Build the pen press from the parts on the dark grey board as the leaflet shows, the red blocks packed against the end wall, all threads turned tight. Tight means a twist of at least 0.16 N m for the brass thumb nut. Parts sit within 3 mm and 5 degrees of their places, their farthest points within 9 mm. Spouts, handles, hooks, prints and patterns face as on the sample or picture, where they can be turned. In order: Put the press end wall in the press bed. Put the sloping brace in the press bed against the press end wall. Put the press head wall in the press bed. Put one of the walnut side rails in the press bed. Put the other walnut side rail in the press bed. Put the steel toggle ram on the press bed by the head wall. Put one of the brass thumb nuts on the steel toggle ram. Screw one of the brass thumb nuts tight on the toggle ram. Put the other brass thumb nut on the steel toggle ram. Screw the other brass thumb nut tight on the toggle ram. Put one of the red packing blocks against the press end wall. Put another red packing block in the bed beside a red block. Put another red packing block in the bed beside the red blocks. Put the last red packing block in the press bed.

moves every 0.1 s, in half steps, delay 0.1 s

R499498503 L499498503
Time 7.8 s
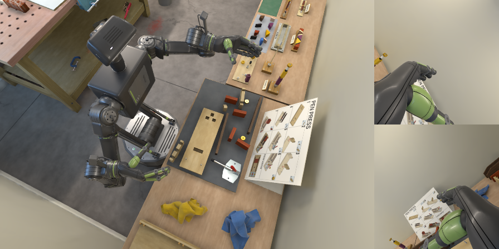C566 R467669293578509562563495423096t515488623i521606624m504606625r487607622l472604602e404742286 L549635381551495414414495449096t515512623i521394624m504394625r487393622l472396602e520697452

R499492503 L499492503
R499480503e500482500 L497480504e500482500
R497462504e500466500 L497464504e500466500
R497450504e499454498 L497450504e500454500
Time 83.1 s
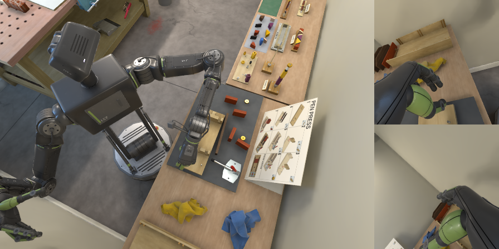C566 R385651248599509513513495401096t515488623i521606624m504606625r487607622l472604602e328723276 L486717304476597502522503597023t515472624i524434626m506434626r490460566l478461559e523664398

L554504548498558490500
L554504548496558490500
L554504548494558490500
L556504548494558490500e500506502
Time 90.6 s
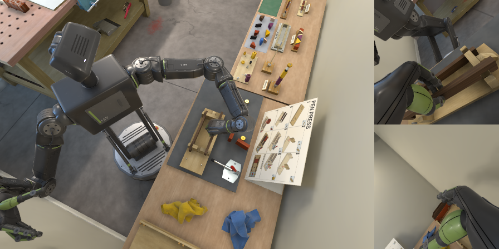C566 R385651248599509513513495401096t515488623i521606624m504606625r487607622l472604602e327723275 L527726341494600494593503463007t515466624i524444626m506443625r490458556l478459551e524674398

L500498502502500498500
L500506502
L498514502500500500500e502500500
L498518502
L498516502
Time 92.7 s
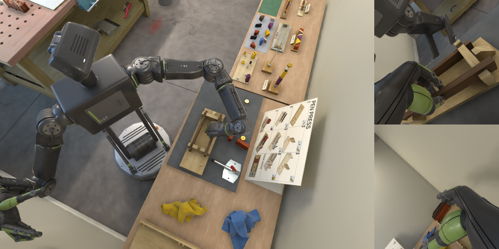C566 R385651248599509513513495401096t515488623i521606624m504606625r487607622l472604602e328723275 L527734341494600494593503463005t514465624i525445625m503444624r490457556l478459551e524676397

L500514504
L500516504
L502520504
L502522504
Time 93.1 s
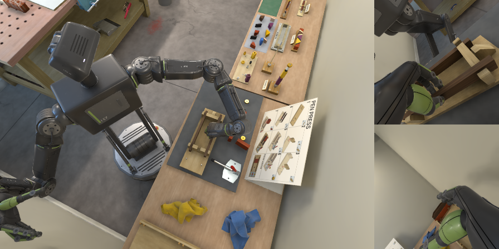C566 R385651248599509513513495401096t515488623i521606624m504606625r487607622l472604602e328723275 L527736341495600494593503463005t514465624i525445625m503444624r490457556l478459551e524677397

L502522506i494520490
L502520506
hold
Lt507461479
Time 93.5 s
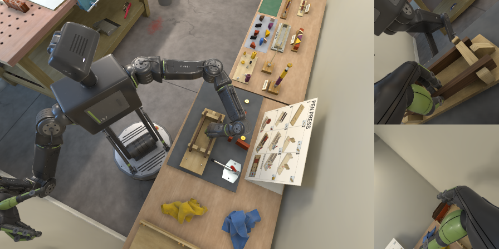C566 R385651248599509513513495401096t515488623i521606624m504606625r487607622l472604602e328723275 L527737341495600493593502463005t513465624i522445625m503444624r490457556l478459551e524678397

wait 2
L500522504
L500526504
L500530504
L502534504
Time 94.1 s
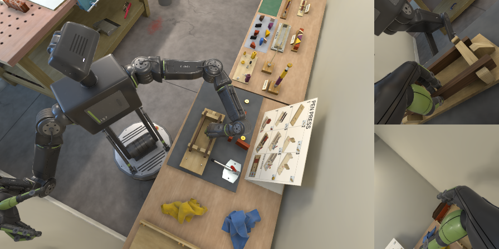C566 R385651248599509513513495401096t515488623i521606624m504606625r487607622l472604602e328723275 L527738341495600493593502463005t512465624i522445625m503444624r490457556l478459551e524678397

hold
L502530504
hold
hold
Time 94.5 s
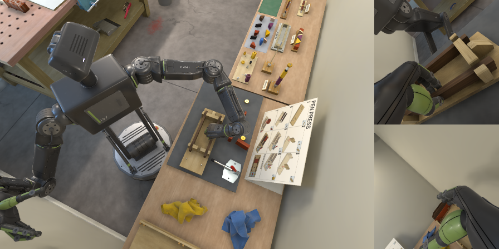C566 R385651248599509513513495401096t515488623i521606624m504606625r487607622l472604602e328723275 L527740341494600494593503463005t513465624i522445625m503444623r490457556l478459551e524679397

L500516502
L500520502
L500522502
L502524502
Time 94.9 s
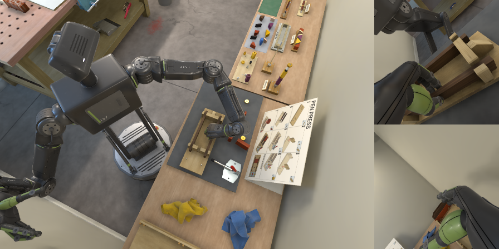C566 R385651249599509513513495401096t515488623i521606624m504606625r487607622l472604602e328723275 L527741341495600493593502463005t513465624i522445625m503445623r490457556l478459551e524679397

hold
L500524502
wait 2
L500512502502500500500t504479492i499510496m502509496e500496498
L500500502500500500500t501500500i500501500m500501500
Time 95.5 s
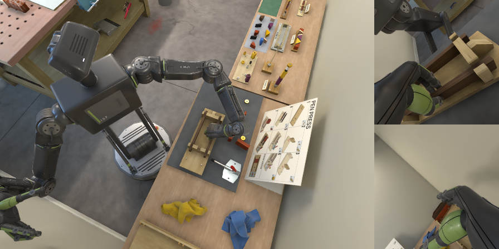C566 R385651249599509513513495401096t515488623i521606624m504606625r487607622l472604602e328723275 L527741341495600493593502463005t513465624i522445625m503445623r490457556l478459551e524679397

L500498502t500502500i500498500m499498500
Lt500503500i500496500m499496500
Lt500509500i500488500m499489501r500501502l500501501
L500496500t502510500i501486500m502486501r500502504l500502505
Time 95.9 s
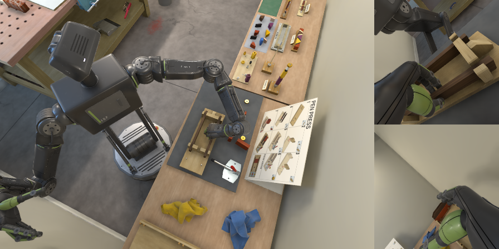C566 R385651248599509513513495401096t515488623i521606624m504606625r487607622l472604602e328723276 L527740341495600493593502463013t513469624i522442625m502441623r490457556l478459551e524678398

L500490502t502506500i501491500m502492501r500501503
L500480502i501497500m503498501r500501506
L500464504t501499500m502501501
L500448504r500501505l501500502
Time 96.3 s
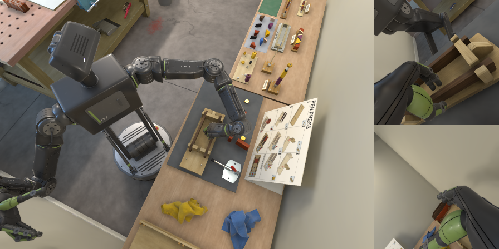C566 R385651248599509513513495401096t515488623i521606624m504606625r487607622l472604602e328723276 L528738341495600493593503463031t515477624i523430625m505431625r490459562l478461556e524678398

L502434504m501500500r500500502
L502426504r500500502
L500420504l500500502e498468504
L498416502
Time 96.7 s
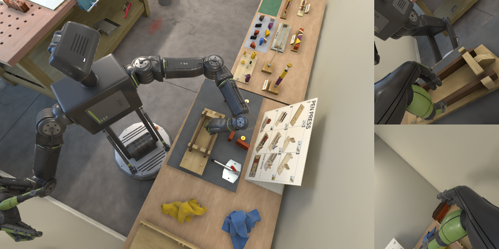C566 R385651248599509513513495401096t515488623i521606624m504606625r487607622l472604602e328723276 L528723342495600493593502463030t515476624i523430625m506431625r490460566l479461557e524674399

L498412500l500500502
L498412500e496450494
L498414500e490422494
L500418500e486416491
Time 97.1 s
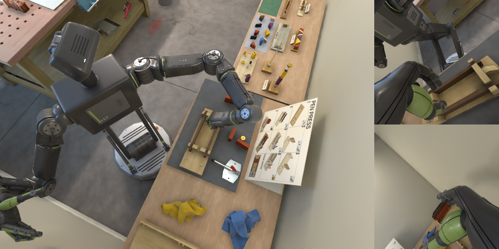C566 R385651248599509513513495401096t515488623i521606624m504606625r487607622l472604602e328723275 L528705342495600493593502463030t515476624i523430625m506431625r490460566l479461560e523665399

L500450502e488446495
hold
hold
L500500502
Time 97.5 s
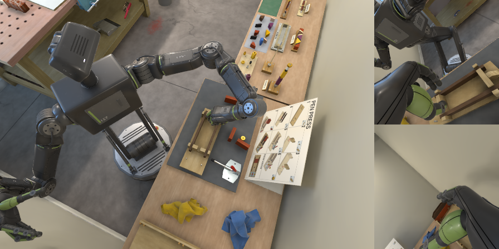C566 R385651248599509513513495401096t515488623i521606624m504606625r487607622l472604602e328723275 L528696342494600493593503463030t515476624i523430625m506431625r490460566l479461560e521653398

hold
hold
L498498502500500498500
L498498502502498498500
L500498502504494498500
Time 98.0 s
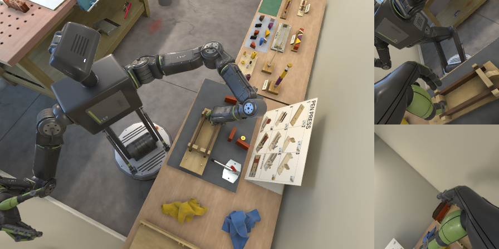C566 R385651248599509513513495401096t515488623i521606624m504606625r487607622l472604602e328723275 L528697342495600493593502463030t515476624i523430625m506431625r490460566l479461560e521654398

L502498500508492496500
L502500500512488494500
L502498500514484493500
L504498502516480491500
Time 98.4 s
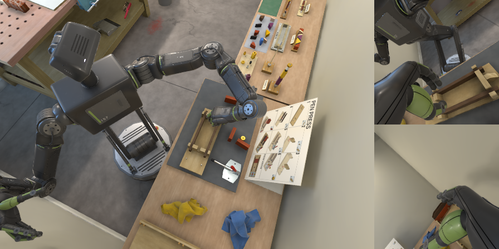C566 R385651248599509513513495401096t515488623i521606624m504606625r487607622l472604602e328723275 L529697342498600499595501469030t515476624i523430625m506431625r490460566l479461560e521653397

L506498502520478489500
L506498500521474487500
L506498498523470485500e499502486
L506498498525466483500
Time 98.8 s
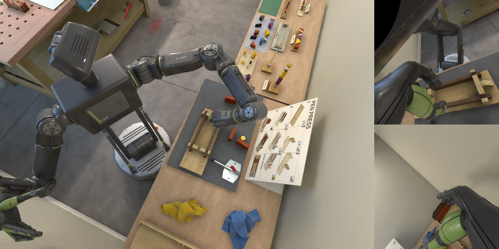C566 R385651248599509513513495401096t515488623i521606624m504606625r487607622l472604602e328723275 L531697342505599513599497485030t515476624i523430625m506431625r490460566l479461560e521652394

L504498498529464481500
L504496498531460479500
L504494496531458477500e497498478
L504494494531454475500
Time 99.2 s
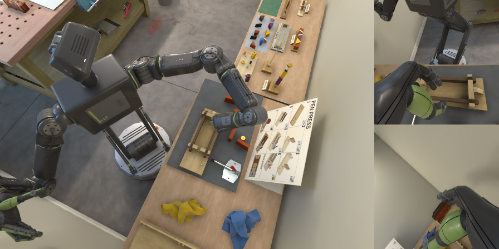C566 R385651248599509513513495401096t515488623i521606624m504606625r487607622l472604602e328723275 L532696343511593536598484511030t515476624i523430625m506431625r490460566l479461560e520651390

L502496492531452473500
L502494490533448471500
L500494488533446471500e497498468
L499494484533442467500e497502468
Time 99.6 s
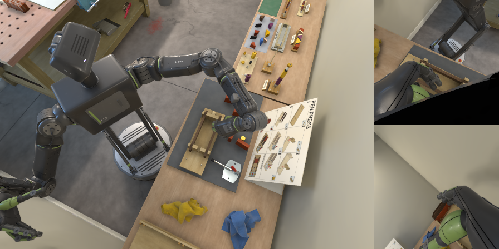C566 R385651248599509513513495401096t515488623i521606624m504606625r487607622l472604602e328723275 L533695341510578561584460537030t515476624i523430625m506431625r490460566l479461560e519650384

L497496482531442465500
L497498480530440463500
L497498478528438463500
L497498474528436461500e491500468
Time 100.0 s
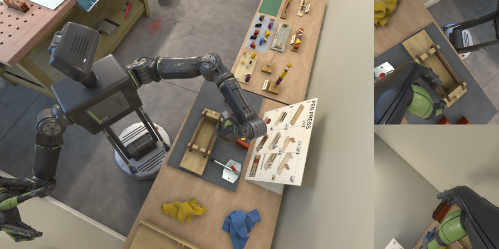C566 R385651248599509513513495401096t515488623i521606624m504606625r487607622l472604602e328723275 L532694338496560580549431554030t515476624i523430625m506431625r490460566l479461560e518649378

L497500472526436459500e491502468
L499502470524436457500e489500468
L499504468522436455500e487498469
L501504468520434453500e487498469
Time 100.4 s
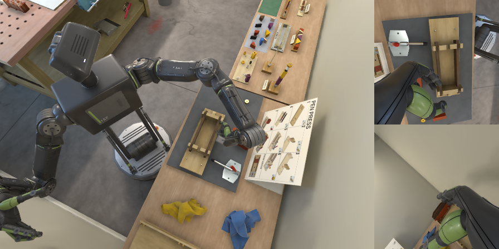C566 R385651248599509513513495401096t515488623i521606624m504606625r487607622l472604602e328723275 L531694332472548583499413549030t515476624i523430625m506431625r490460566l479461560e516649371

L503506466516434453500
L505506466514436453500
L507506466512438453500
L509506468510438454500
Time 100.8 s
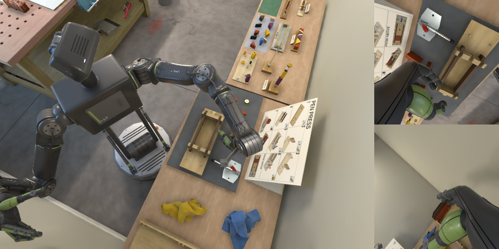C566 R385651248599509513513495401096t515488623i521606624m504606625r487607622l472604602e328723275 L531695323450551570450417524030t515476624i523430625m506431625r490460566l479461560e513649364

L511506468508438452500
L511506470506440452500
L513504471504444454500
L515502471500446456500e487508475
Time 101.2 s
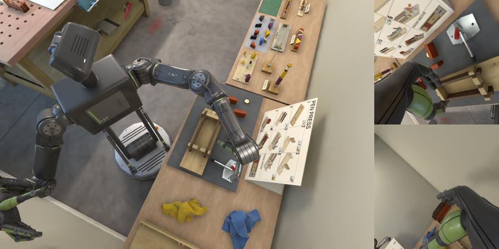C566 R385651248599509513513495401096t515488623i521606624m504606625r487607622l472604602e328723275 L533698315443566549421440488030t515476624i523430625m506431625r490460566l479461560e509648358

L517500473498448456500e489508476
L515500477498450458500
L515498479496454458500
L515496479496456460500
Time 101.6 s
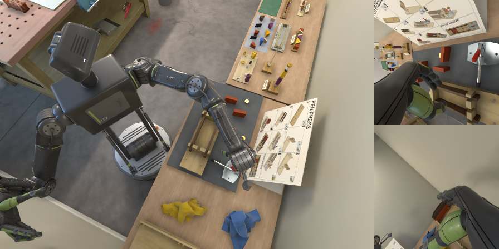C566 R385651248599509513513495401096t515488623i521606624m504606625r487607622l472604602e328723275 L537699308452583528417467456030t515476624i523430625m506431625r490460566l479461560e507649353

L515492481495460464500
L513494485495464466500
L511494488493466468500
L512492490493470470500
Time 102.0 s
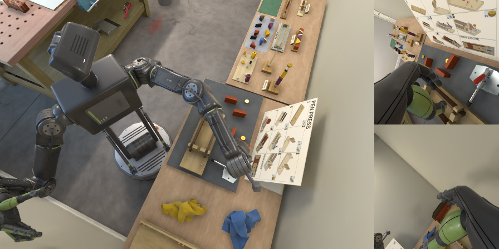C566 R385651248599509513513495401096t515488623i521606624m504606625r487607622l472604602e328723276 L541699303471595513428487432030t515476624i523430625m506431625r490460566l479461560e503649349

L512492492493474474500
L508492492495476478500
L506494494495480480500
L506494496495484482500
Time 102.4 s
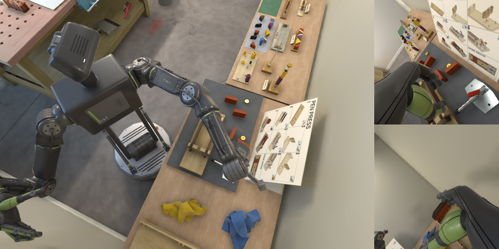C566 R385651248599509513513495401096t515488623i521606624m504606625r487607622l472604602e328723276 L544698299489599504442497419030t515476624i523430625m506431625r490460566l479461560e501650346

L504494498496488488500
L504494500498490492500
L502496502498494494500
hold
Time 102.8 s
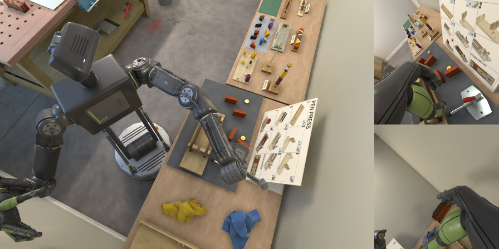C566 R385651248599509513513495401096t515488623i521606624m504606625r487607622l472604602e328723276 L545697298498600501451500413030t515476624i523430625m506431625r490460566l479461560e500650344

hold
L500500504500500500500
hold
L500498502
